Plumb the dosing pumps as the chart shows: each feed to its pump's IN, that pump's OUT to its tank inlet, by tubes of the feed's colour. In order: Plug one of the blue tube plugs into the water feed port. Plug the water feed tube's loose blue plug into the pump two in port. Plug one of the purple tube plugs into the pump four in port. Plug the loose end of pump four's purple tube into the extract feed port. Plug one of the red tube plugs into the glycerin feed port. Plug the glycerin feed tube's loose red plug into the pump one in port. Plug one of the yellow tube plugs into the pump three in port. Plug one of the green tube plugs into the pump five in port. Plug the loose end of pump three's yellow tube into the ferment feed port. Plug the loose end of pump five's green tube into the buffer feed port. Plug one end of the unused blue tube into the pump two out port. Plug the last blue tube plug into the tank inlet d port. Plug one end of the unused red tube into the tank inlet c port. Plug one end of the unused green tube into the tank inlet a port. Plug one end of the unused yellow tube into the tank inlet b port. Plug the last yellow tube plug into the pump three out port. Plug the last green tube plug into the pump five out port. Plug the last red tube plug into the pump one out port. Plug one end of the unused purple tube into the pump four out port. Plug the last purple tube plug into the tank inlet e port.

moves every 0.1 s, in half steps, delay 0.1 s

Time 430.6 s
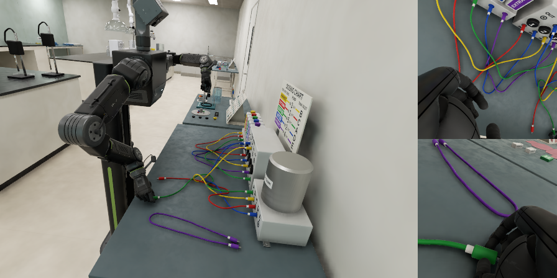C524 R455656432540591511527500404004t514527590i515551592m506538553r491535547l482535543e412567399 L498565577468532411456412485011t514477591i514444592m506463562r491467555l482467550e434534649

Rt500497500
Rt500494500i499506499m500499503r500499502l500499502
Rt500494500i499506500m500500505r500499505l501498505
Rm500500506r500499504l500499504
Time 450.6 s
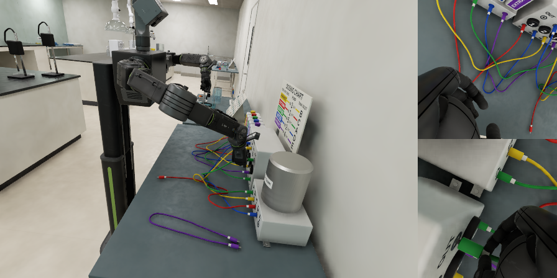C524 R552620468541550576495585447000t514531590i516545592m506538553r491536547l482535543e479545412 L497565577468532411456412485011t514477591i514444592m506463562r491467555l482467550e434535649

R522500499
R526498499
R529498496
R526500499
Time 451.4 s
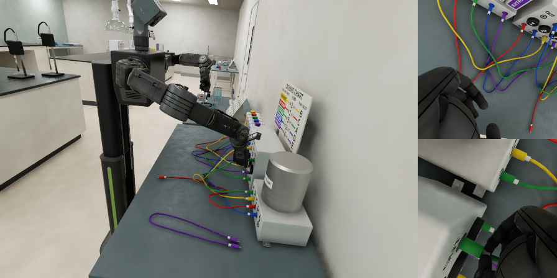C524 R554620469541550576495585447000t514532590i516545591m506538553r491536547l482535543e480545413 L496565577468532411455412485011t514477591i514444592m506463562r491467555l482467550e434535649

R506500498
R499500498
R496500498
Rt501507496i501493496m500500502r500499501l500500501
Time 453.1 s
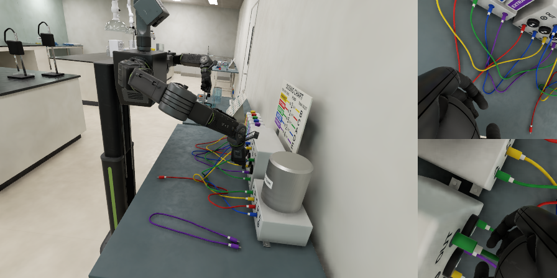C524 R550619469541550576496585447011t514523590i515556592m506537562r492534556l482533550e477543410 L498565577468532411456412485011t514477591i514444592m506463562r491467555l482467550e434535649

R436486504487460499500
R443492503487456499500i500499500
R449496504486454498500
R453498504488454496500
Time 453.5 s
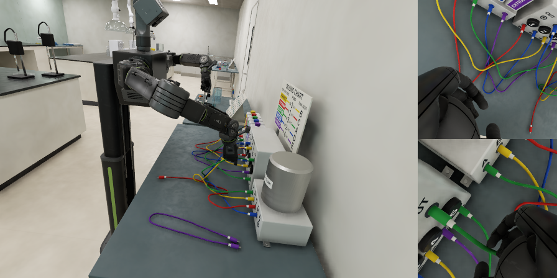C524 R539616469526554580507581442011t514523590i515556592m506537562r492534556l482533550e473541406 L498565577468532411456412485011t514477591i514444592m506463562r491467555l482467550e434535649

R455500503487454495500e494488495
R458500503488454494500i499500500
R460502502488454494500
R462504502488454494500
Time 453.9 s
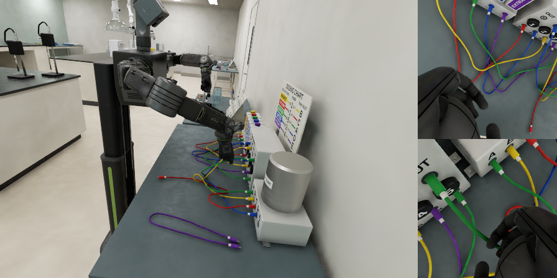C524 R531616470506560580525576440010t514523590i515556592m506537562r492534556l482533550e471539404 L498565577468532411456412485011t514477591i514444592m506463562r491467555l482467550e434535649

R464506501490454493500
R465506503489454491500
R465506503490454490500
R465506503490454490500
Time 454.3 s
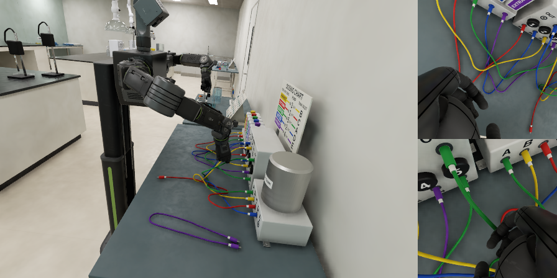C524 R524618470488566574545571445010t514523590i514556592m506537562r492534556l482533550e469539403 L498565577468532411456412485011t514477591i514444592m506463562r491467555l482467550e434535649

R465506503492454489500
R466508504494454487500e495496496
R468508503494454487500
R468508503494454487500
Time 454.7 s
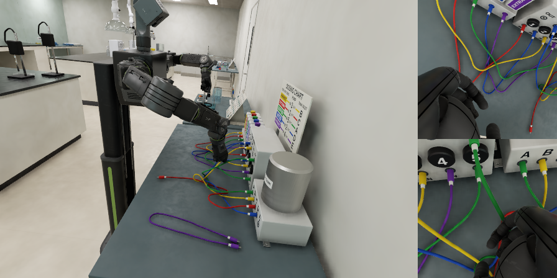C524 R518619471473571565563564456010t514523590i514556592m506537562r492534556l482533550e468539403 L498565577468532411456412485011t514477591i514444592m506463562r491467555l482467550e434535649

R468508503496454488500
R470508502498454487500
R470508502498454487500
R468510503498454487500
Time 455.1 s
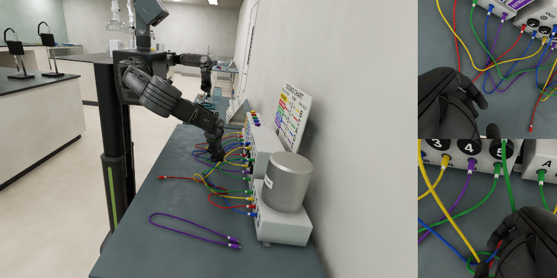C524 R512621471462575554577558474010t514523590i514556592m506537562r492534556l482533550e467539402 L498565577468532411456412485011t514477591i514444592m506463562r491467555l482467550e434534649

R468510503500454486500
R468510503500454486500
R468510503502454486500e489512495
R468510503502454486500e488510494
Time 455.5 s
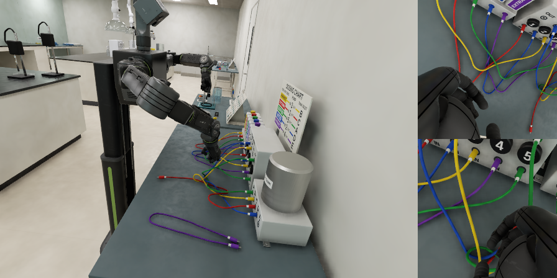C524 R507623471455579542586550496010t514523590i514556592m506537562r492534556l482533550e465540401 L498565577468532411456412485011t514477591i514444592m506463562r491467555l482467550e434534649

R471510504504454488500e492510496
R471508504505454487500
R468510503505454487500
R468510503506454488500
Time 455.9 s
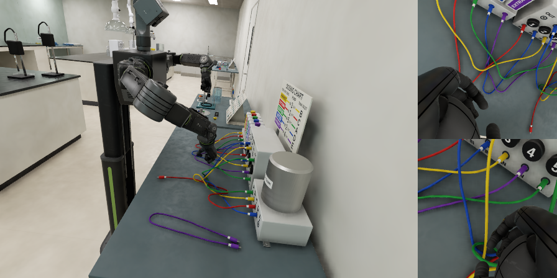C524 R502625471452582530588543521010t514523590i514556592m506537562r492534556l482533550e464541400 L498565577468532411456412485011t514477591i514444592m506463562r491467555l482467550e434535649

R468510503506454488500
R469510505509454489500
R469510505509454489500
R466510504509454489500
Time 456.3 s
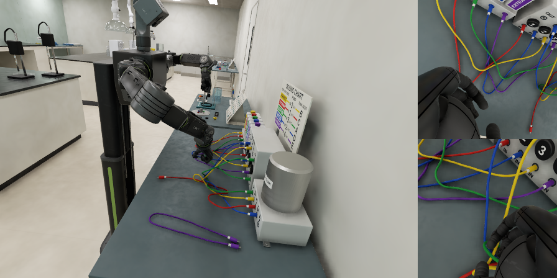C524 R497626472451585520581536546010t514523590i514556592m506537562r492534556l482533550e462543399 L498565577468532411456412485011t514477591i514444592m506463562r491467555l482467550e434535649

R466510504510454490500
R466512504511454492500
R468512503511454492500
R466512504511454492500e506510505
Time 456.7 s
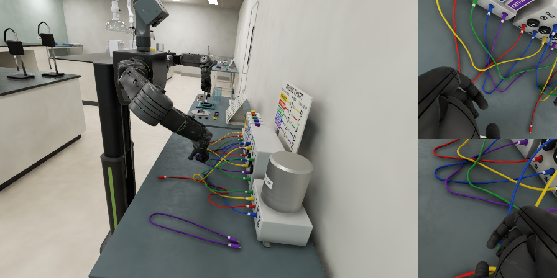C524 R492629472452587512567528569010t514523590i514556592m506537562r492534556l482533550e461544399 L498565577468532411456412485011t514477591i514444592m506463562r491467555l482467550e434535649

R466512504513454494500
R465514503514454495500
R465516503514454495500
R463516504514454495500
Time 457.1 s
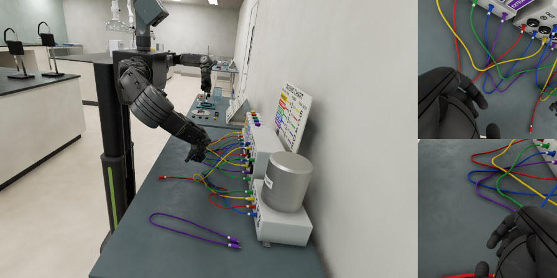C524 R486631473453588505547520586010t514523590i514556592m506537562r492534556l482533550e462546400 L498565577468532411456412485011t514477591i514444592m506463562r491467555l482467550e434534649

R465518503515454497500
R465518503515454497500
R462520502514454500500
R461524503514454500500
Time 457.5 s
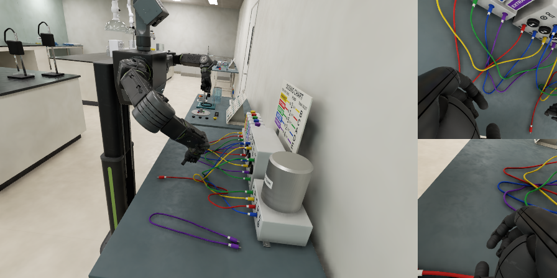C524 R480634473454589500522512597010t514523590i514556592m506537562r492534556l482533550e463550401 L498565577468532411456412485011t514477591i514444592m506463562r491467555l482467550e434534649

R461528503514454500500e521526519
R461530503513456501500e522526521
R458536500511464502500e518526519
R460540499507476503500
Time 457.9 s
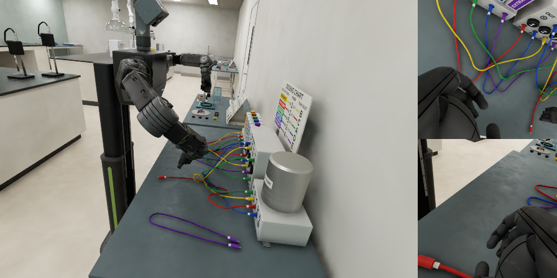C524 R474639473455589495495503600010t514523590i514556592m506537562r492534556l482533550e466555404 L498565577468532411456412485011t514477591i514444592m506463562r491467555l482467550e434534649

R466540497
R473534497502494499500
R483522497
hold
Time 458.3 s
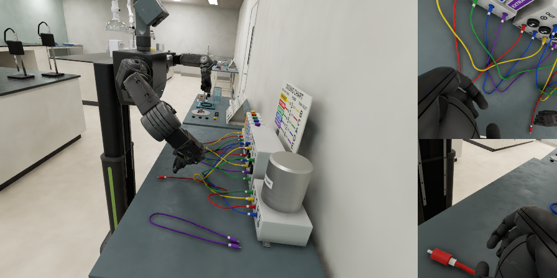C524 R468646473455589493484500599010t514523590i514556592m506537562r492534556l482533550e467559406 L498565577468532411456412485011t514477591i514444592m506463562r491467555l482467550e434535649

R497502500500500500500
hold
hold
R489506498
R479514495
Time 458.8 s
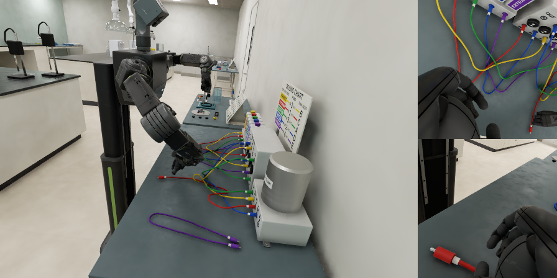C524 R467647473455589493483500599010t514523590i514556592m506537562r492534556l482533550e467560406 L498565577468532411456412485011t514477591i514444592m506463562r491467555l482467550e434535649

R468522493
R463526492499502498500
R465528493
R471528494
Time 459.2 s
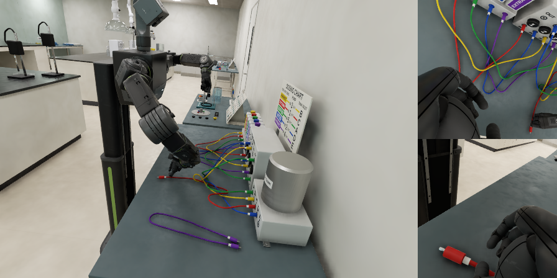C524 R463650472455589493484500599010t514523590i514556592m506537562r492534556l482533550e465561406 L498565577468532411456412485011t514477591i514444592m506463562r491467555l482467550e434535649

R480528497
R489526498t500502500i500498500
R496520501t500503499i500497499r500500499
R500514500t500502500i500498500r500499500
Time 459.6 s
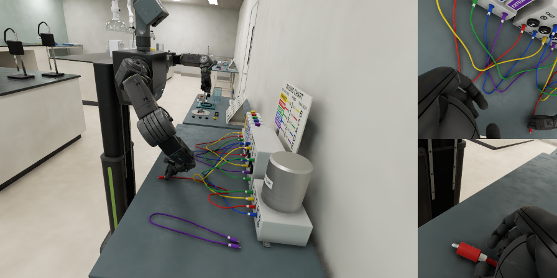C524 R460655472455589493484500599010t514524590i514555592m506537562r492534556l482533550e464564406 L498565577468532411456412485011t514477591i514444592m506463562r491467555l482467550e434535649

R499508498t500502499i500497499r500500499
Rt500506498i501493497m500500498r500500498l500500498
Rt500499500i500499500m499500500r500501500l500499500
Rt500503499i500496499m500500498r500500499l500500499
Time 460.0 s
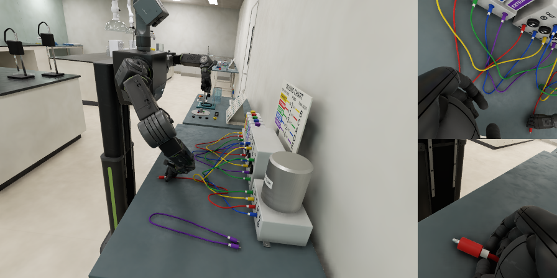C524 R460657472455589493484500599004t515527589i515551590m506537562r492534555l482533550e464565407 L498565577468532411456412485011t514477591i514444592m506463562r491467555l482467550e434535649

Rt500501502i500498502m500500501r500500501l500500501
Ri500497501m500500501
Rt500503501i500497501
Rt500504500i501496500
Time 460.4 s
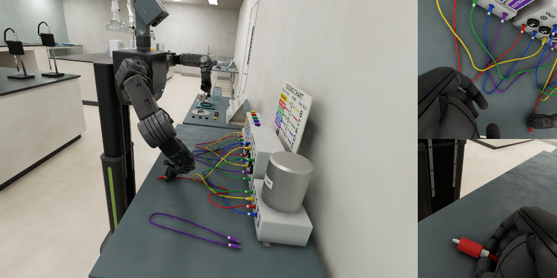C524 R460657472456589493484500599000t515529590i515548591m505536562r492534555l482533550e464565407 L498565577468532411456412485011t514477591i514444592m506463562r491467555l482467550e434535649

Rt500504500i501495500
Rt500504500
Rt500505499
Rt500504497i500495497
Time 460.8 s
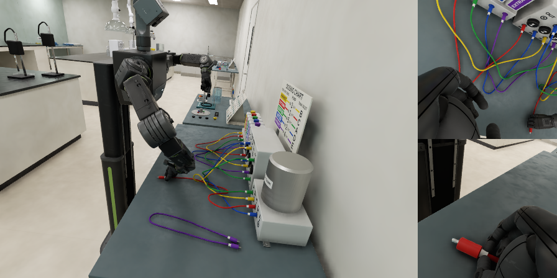C524 R460657472456589493484500599000t515531591i516546593m505537562r492534555l482533550e464565407 L498565577468532411456412485011t514477591i514444592m506463562r491467555l482467550e434535649

Rt501509494i501491494m500500498r500500498l500500498
Rt502513492i503487492m500500497l501500498
Rt501512493i501489493r500500497
Rt500508496i499493496m500500497l501501498
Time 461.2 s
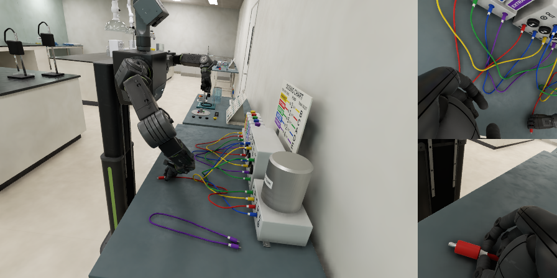C524 R460657472456589493484500599000t516531591i518544592m505537560r492534554l482533548e464565407 L498565577468532411456412485011t514477591i514444592m506463562r491467555l482467550e434535649

Rt500507497i500494497r500500498
Rm500500497r500500498l500500498
Rr500500498l500500498
Rm500500497r500500498
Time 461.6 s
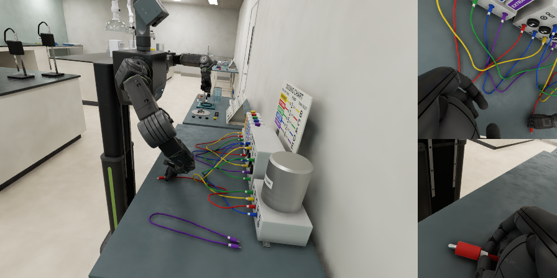C524 R460657472456589493484500599000t515531591i516545592m505537557r492534551l482533546e464565407 L498565577468532411456412485011t514477591i514444592m506463562r491467555l482467550e434535649

R498494501r500500498l500500498
R498484501m500500498r500500498e503488498
R497472500m500501498r500501498l500501498e501480492
R499460498e498472487
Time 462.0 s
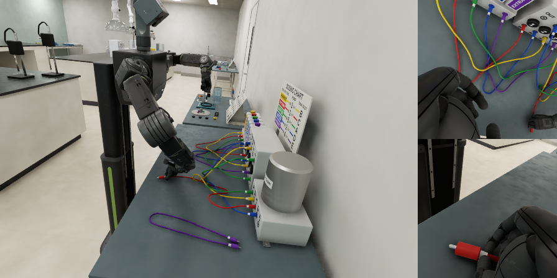C524 R460655472456589493484500599000t515531591i516545592m505537554r492534549l482533544e464564406 L498565577468532411456412485011t514477591i514444592m506463562r491467555l482467550e434534649

R499450498
R497446500r500501499l500501500
R497462500
R497480500
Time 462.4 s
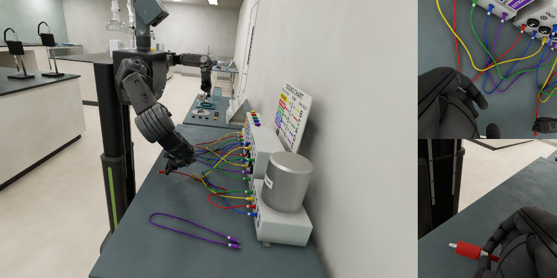C524 R460647472456589493484501599000t515531591i516545592m505538553r492535547l482535543e463559404 L498565577468532411456412485011t514477591i514444592m506463562r491467555l482467550e434534649

Rr499501500
hold
hold
R499498508501508502500
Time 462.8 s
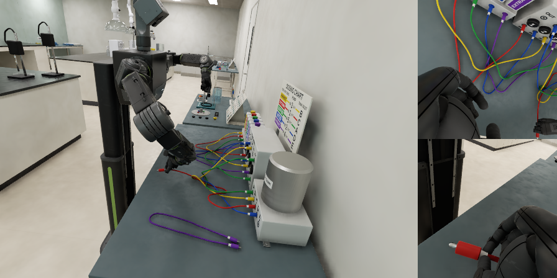C524 R460646472456589493484500599000t515531591i516545592m505538553r491536547l482535543e462558403 L498565577468532411456412485011t514477591i514444592m506463562r491467555l482467550e434534649

R498496521500518500500
R499494537500530500500
R500494549500540500500
R502492555500546500500
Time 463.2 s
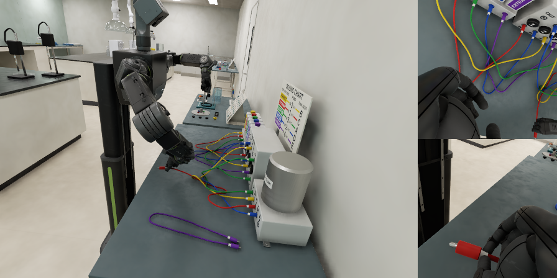C524 R460645476455589498496501600000t514531591i516545592m505538553r491536547l482535543e462558403 L498565577468532411456412485011t514477591i514444592m506463562r491467555l482467550e434534649

R503492559500548500500t501508496i502493496
R506492560500548500500t501509495i502491495e502508503
R507494561500548500500t501511494i502490494e507514510
R511492563500546500500t501512493i501489493e501526512
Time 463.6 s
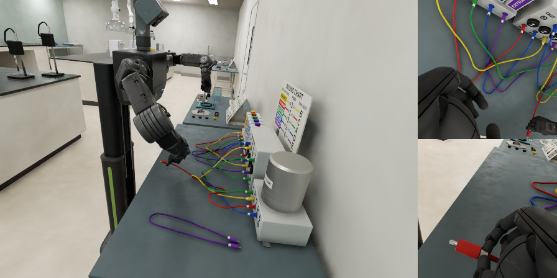C524 R461644486456589510524501597000t515531591i516545592m505538553r491536547l482535543e462560403 L498565577468532411456412485011t514477591i514444592m506463562r491467555l482467550e434534649

R510490566500546500500t502513493
R514490568500548500500t502513492i503488492
R518492566498548501500
R523492567497550500500
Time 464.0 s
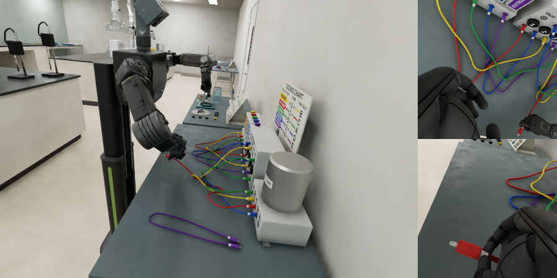C524 R463643498459589521549502587000t515531591i516545592m505538553r491536547l482535543e460566405 L498565577468532411456412485011t514477591i514444592m506463562r491467555l482467550e434534649

R528492566496550501500
R532490568496550501500
R534490569497550502500
R539490568497550502500
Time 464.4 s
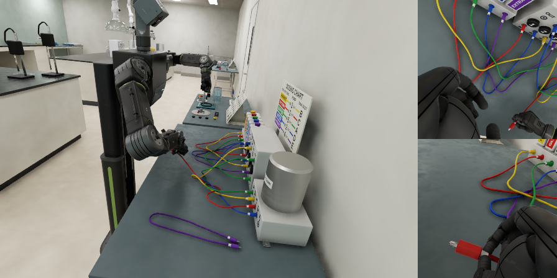C524 R468641511465589529571505570000t515531591i516545592m505538553r491536547l482535543e453579409 L498565577468532411456412485011t514477591i514444592m506463562r491467555l482467550e434534649

R542490569495550503500
R544488569493548505500
R549486568495548506500e508564583
R552484566495548506500e514556588
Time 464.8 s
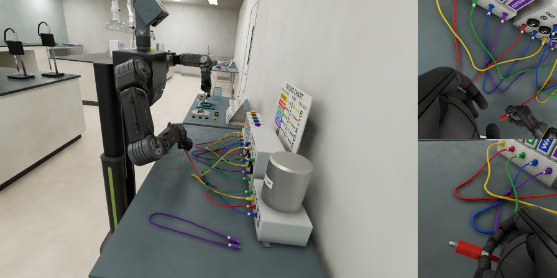C524 R476639523472589536588508548000t514531591i516545592m505538553r491536547l482535543e451592420 L498565577468532411456412485011t514477591i514444592m506463562r491467555l482467550e434534649

R555484564496548508500e521548591
R560482560495548511500e532536593
R562480556495546511500e535528593
R563478551495546513500e533520592
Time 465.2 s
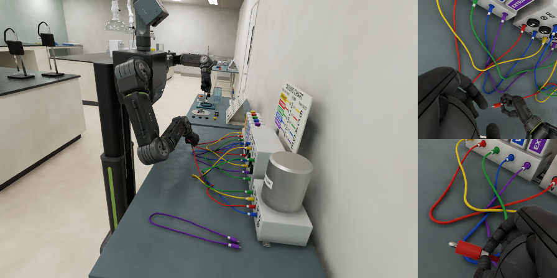C524 R486637534478588542597514521000t514531591i516545592m505538553r491536547l482535543e454601435 L498565577468532411456412485011t514477591i514444592m506463562r491467555l482467550e434535649

R564478545496544515500e531516588
R564476538497544517500e552498576
R563474534497542517500e606452549
R563474524500542517500e637414530
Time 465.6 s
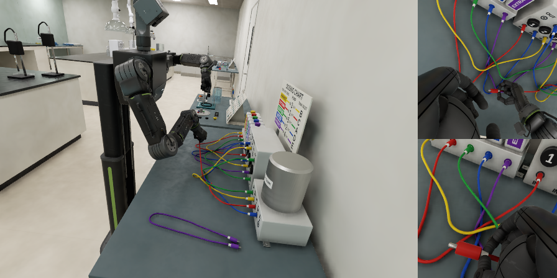C524 R498633542481587545597524495000t514531591i516545592m505538553r491536547l482535543e460603450 L498565577468532411456412485011t514477591i514444592m506463562r491467555l482467550e434534649

R564474514501544519500e633398521
R562474505502544520500e603408520
R557474501503544522500e574424521
R552474497505542521500e553442519
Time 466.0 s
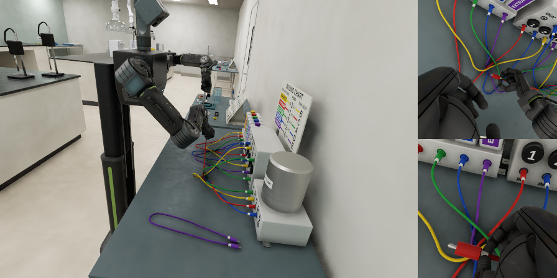C524 R509629545483585551589535471000t514531591i516545592m505538553r491536547l482535543e481589454 L498565577468532411456412485011t514477591i514444592m506463562r491467555l482467550e434534649

R548476495508542521500e539454514
R546478492510540520500t501511494i502490494e535456507
R543478489510540520500t501508496i501493496r500500499e531454502
R541480485511540519500t501507497i501494497e529450496
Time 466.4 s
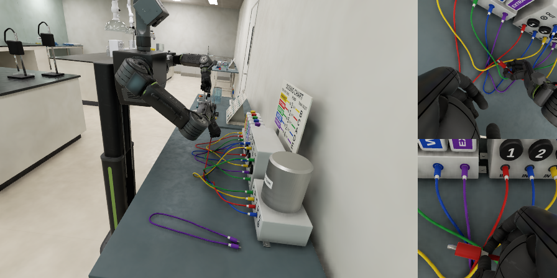C524 R518625545486580558574547453000t514531591i516545592m505538553r491536547l482535543e489580457 L498565577468532411456412485011t514477591i514444592m506463562r491467555l482467550e434535649

R539482482514540520500e527450490
R535484480516542518500e525450487
R533484477516542518500e520454483
R531484475516542516500e510470480
